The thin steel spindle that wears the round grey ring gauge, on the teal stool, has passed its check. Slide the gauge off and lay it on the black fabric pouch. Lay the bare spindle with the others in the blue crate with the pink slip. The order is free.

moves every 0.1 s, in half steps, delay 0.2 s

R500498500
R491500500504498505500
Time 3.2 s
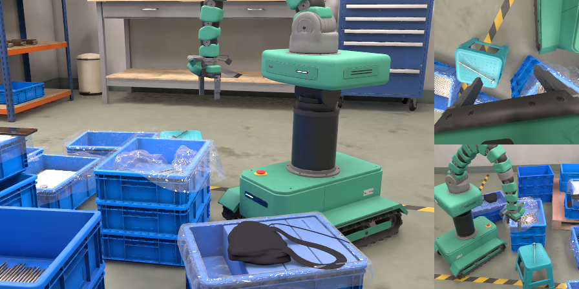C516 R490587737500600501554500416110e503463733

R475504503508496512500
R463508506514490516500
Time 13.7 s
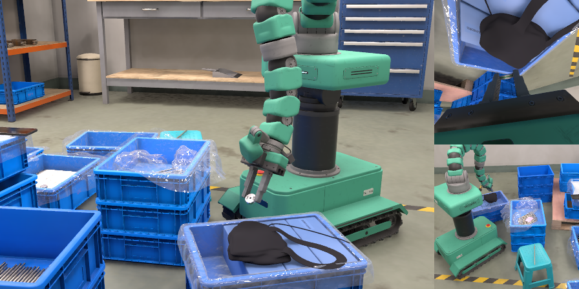C516 R520624532467586460577501437028e536508568

R501570473
R495552485498500501500
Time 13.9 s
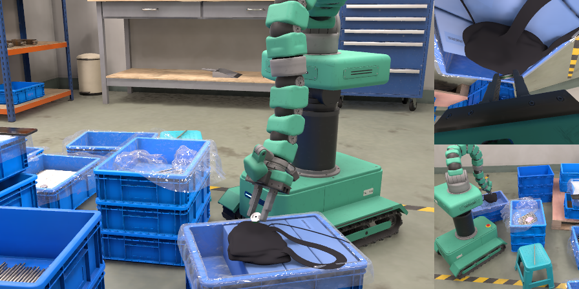C516 R522633528467585460577500437028e545517563

R495534489498500501516
R497518499
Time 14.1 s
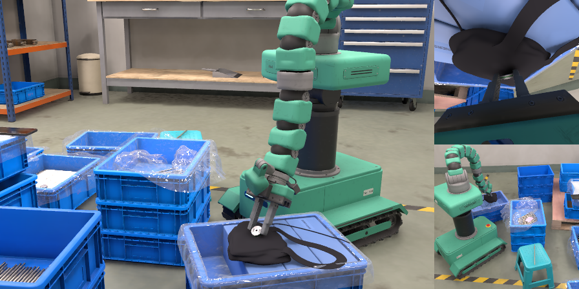C516 R522639525466585459577500437028e549524560

hold
hold
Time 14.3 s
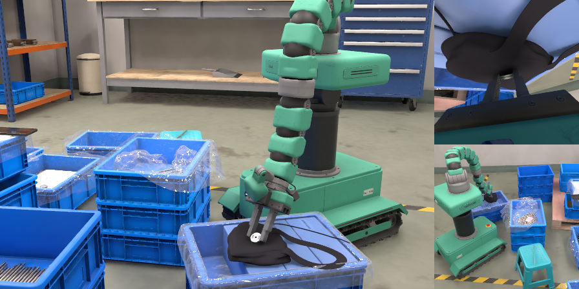C516 R522642525466585459577500436044e550526559

hold
hold
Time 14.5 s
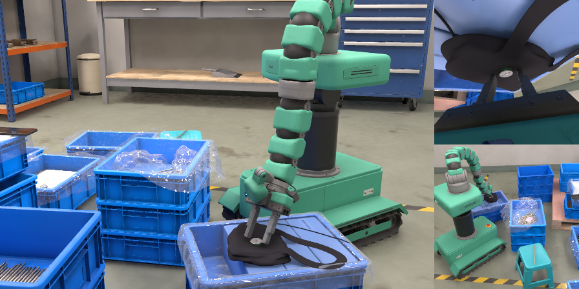C516 R522642525466585459577500436044e550526559

hold
hold
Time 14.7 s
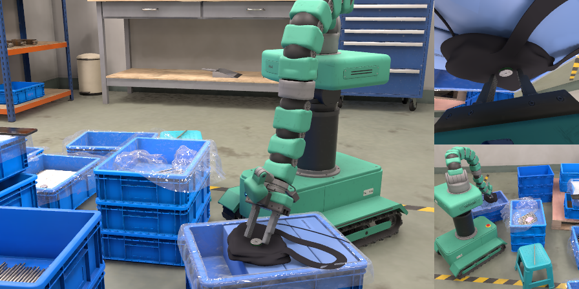C516 R522642525466585459577500436044e550526559

R497496499
hold
hold
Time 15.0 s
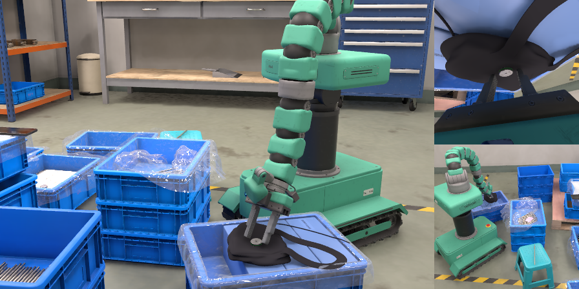C516 R521642525466585459577500436044e550526559

hold
R503466507
R506432517
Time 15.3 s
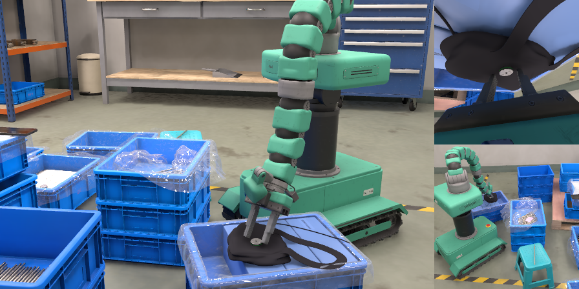C516 R521642525466585459577500436044e550526559

R501412526502502499500
R485406531502504499500
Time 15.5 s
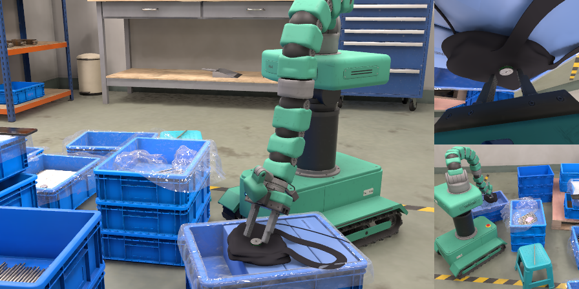C516 R522637526466584459577500437044e546519562

R474406538501510497500
R459408545501516497500
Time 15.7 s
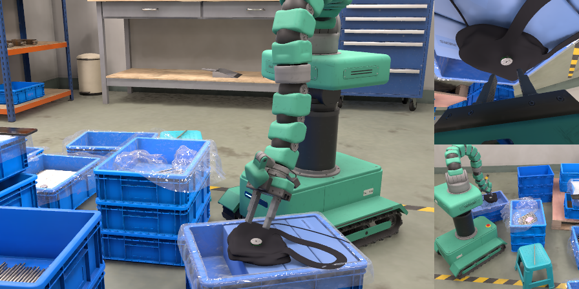C516 R521628529465585459576500436044e539510567

R452412553502524499500
R447418562502530499500e439432559
